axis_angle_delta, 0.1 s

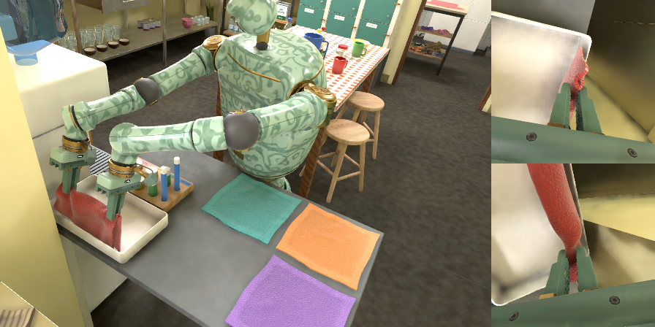R 722 -70 115, 32 12 -94, 88 32 34, 11. L 664 96 118, 32 12 -94, 88 33 35, 9. Base. Camera 888 807 816, -56 -59 -58, -77 63 11

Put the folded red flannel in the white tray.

right position: -0.1 -0.1 -0.4; rotation: -0.47 0.88 0.00 0.5; gripper: 0.6
left position: -0.2 -0.1 -0.4; rotation: -0.47 0.88 0.00 0.5; gripper: 0.6
base: 0.0 0.0 0.0
